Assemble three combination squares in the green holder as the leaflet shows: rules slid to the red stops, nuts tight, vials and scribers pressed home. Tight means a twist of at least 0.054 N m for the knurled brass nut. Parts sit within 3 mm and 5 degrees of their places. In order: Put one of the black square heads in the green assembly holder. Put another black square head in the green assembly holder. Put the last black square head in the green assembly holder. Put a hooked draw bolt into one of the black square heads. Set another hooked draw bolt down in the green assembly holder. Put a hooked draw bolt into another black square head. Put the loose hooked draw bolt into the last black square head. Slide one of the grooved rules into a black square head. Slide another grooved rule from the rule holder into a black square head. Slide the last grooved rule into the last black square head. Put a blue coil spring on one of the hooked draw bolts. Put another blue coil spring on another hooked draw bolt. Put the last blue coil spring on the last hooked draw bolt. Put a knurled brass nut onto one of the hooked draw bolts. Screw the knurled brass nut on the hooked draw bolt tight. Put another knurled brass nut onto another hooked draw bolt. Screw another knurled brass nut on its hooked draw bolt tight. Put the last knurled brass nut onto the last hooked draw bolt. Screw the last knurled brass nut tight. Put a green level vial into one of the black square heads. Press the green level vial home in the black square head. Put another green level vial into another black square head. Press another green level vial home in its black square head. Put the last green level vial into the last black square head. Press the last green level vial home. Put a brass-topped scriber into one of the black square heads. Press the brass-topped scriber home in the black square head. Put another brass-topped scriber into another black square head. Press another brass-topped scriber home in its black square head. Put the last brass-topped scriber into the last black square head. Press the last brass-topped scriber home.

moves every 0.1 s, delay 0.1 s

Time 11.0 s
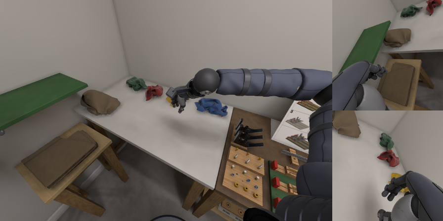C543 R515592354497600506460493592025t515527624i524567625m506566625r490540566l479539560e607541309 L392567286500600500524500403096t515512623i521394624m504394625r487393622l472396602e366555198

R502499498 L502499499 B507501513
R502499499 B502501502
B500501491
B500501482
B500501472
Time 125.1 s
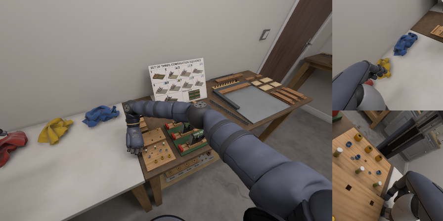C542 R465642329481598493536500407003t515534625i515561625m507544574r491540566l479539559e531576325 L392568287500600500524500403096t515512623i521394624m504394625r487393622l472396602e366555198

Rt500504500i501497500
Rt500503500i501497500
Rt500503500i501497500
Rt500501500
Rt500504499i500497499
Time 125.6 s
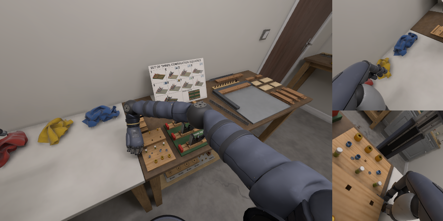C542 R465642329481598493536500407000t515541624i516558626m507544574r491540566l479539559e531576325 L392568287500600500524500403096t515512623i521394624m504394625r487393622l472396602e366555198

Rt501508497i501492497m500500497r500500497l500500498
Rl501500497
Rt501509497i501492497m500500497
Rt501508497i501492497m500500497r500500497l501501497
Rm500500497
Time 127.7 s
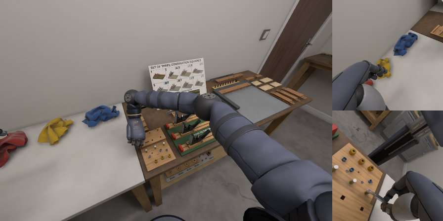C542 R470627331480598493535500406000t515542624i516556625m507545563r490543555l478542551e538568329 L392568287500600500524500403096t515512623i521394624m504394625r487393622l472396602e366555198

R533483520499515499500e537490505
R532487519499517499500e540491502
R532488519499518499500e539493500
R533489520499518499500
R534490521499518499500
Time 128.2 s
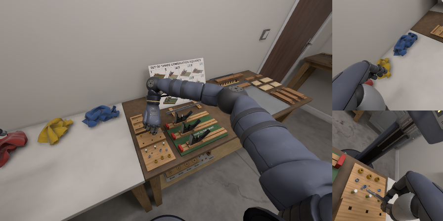C542 R487618342480598497508499400000t515542624i516556625m507545563r490543555l478542551e558563331 L392568287500600500523500403096t515512623i521394624m504394625r487393622l472396602e366555198

R534492521499518499500
R533493520500518500500
R533494520500518500500e532494493
R534495521499518499500
R534496521499517499500
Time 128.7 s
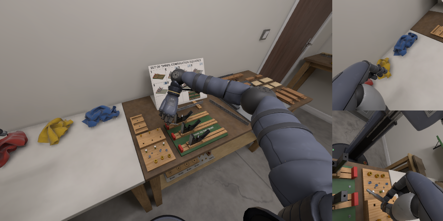C542 R506614354481598503474498403000t515542624i516556625m507545563r490543555l478542551e577562328 L392568287500600500524500403096t515512623i521394624m504394625r487393622l472396602e366555198

R534497521499517500500
R534498521499518500500
R534499521500518500500e521496492
R534501521500518499500
R533501521499518500500
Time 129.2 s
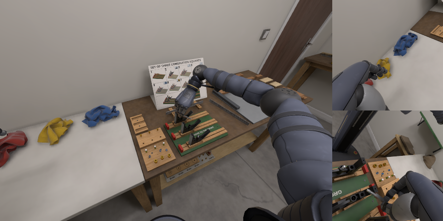C542 R525612365483598507444496417000t515542624i516556625m507545563r490543555l478542551e590560323 L392567287500600500523500403096t515512623i521394624m504394625r487393622l472396602e366555198

R533504521499518500500
R533506521499518500500
R534508521500517500500
R533510520500517500500e509501495
R531514519499518500500
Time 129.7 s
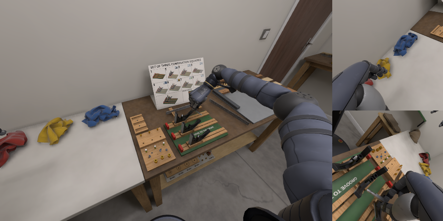C542 R543614377486598511419495441000t515542624i516556625m507545563r490543555l478542551e598562318 L392567287500600500524500403096t515512623i521394624m504394625r487393622l472396602e366555198

R529518518499517500500
R527527517500513500500
R523533516501508500500
R514535510
R506531504
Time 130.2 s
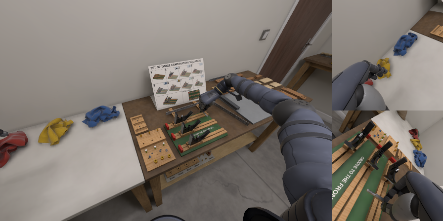C542 R559628387489599513407494464000t515542624i516556625m507545563r490543555l478542551e598568318 L392568287500600500524500403096t515512623i521394624m504394625r487393622l472396602e366555197

R502519501
hold
hold
hold
R500503499500501500500
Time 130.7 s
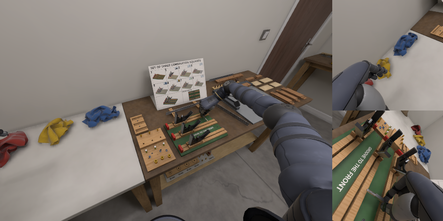C542 R560637388489599513407494464000t515542624i516556625m507545563r490543555l478542551e595573319 L392568287500600500524500403096t515512623i521394624m504394625r487393622l472396602e366555198

R500506498501502500500
R500506499
R500503500
R500502500
R500502500
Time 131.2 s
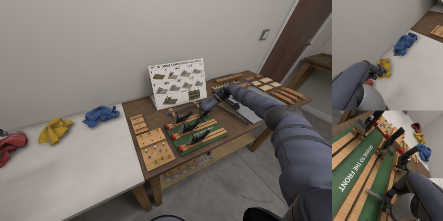C542 R560639388489598514406495466000t515542624i516556625m507545563r490543555l478542551e596573318 L392568287500600500524500403096t515512623i521394624m504394625r487393622l472396602e366555198

hold
hold
R500501499
R500500499
R500500499499500501500
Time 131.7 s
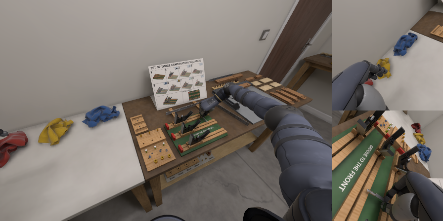C542 R561639388489598514406495466000t515543624i516556625m507545563r490543555l478542551e596574318 L392568287500600500523500403096t515512623i521394624m504394625r487393622l472396602e366555198

R501501499
Re500497501
R500502499
R500502500
hold
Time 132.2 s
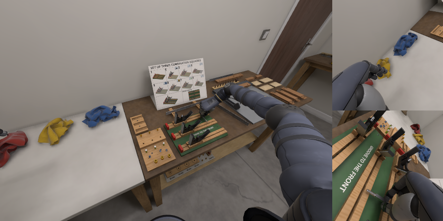C542 R561639387488598514406494466000t515543624i516556625m507545563r490543555l478542551e596573318 L392568287500600500524500403096t515512623i521394624m504394625r487393622l472396602e366555198

hold
R500501500
R500499500501500500500
R500499499505500503500
R501500498510501505500
R502501497513501506500
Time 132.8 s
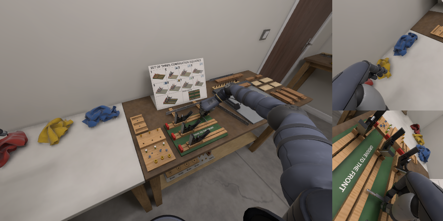C542 R561639387487598517406493466000t515543624i516556625m507545563r490543555l478542551e599573316 L392568287500600500523500403096t515512623i521394624m504394625r487393622l472396602e366555197

R502501497514500507500
R501501498515499507500
R501502498515500507500
R501503497515500507500
R502503497514500507500
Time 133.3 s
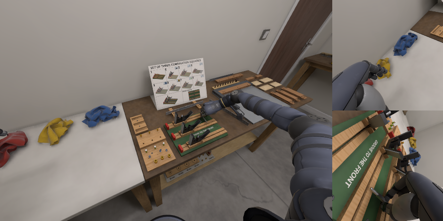C542 R561639387476588542407491464000t515543624i516556625m507545563r490543555l478542551e611575306 L392568287500600500523500403096t515512623i521394624m504394625r487393622l472396602e366555198

R501503498511500506500
R501502499507500504500
hold
R499501501501500500500
R499500501
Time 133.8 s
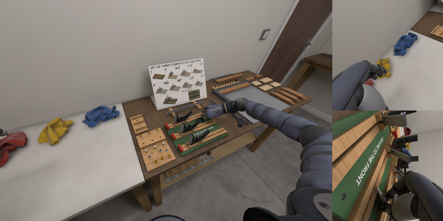C542 R561640387469577556408490463000t515543624i516556625m507545563r490543555l478542551e615578300 L392568287500600500523500403096t515512623i521394624m504394625r487393622l472396602e366555198

hold
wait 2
Rt500504499i500496499
R499500500t500501500i500499500
Rt500498500i500501500
Rt500497500i500503500
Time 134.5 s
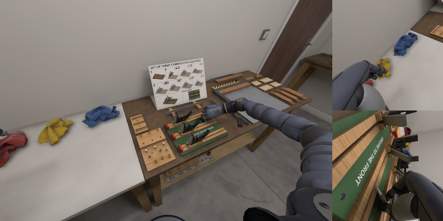C542 R561639387469577556408490463000t515542624i516557626m507545563r490543555l478542551e615578300 L392568287500600500524500403096t515512623i521394624m504394625r487393622l472396602e366555198

R500500501t500496500i500504500
Rt500492500i499505500m500500502r500499502l500499501
Rt499490501m500497504r500496503l500500503
Rt499489501m500500505r500499505l500499504
Rt500491501i500499500m500498505r500499504l501497504
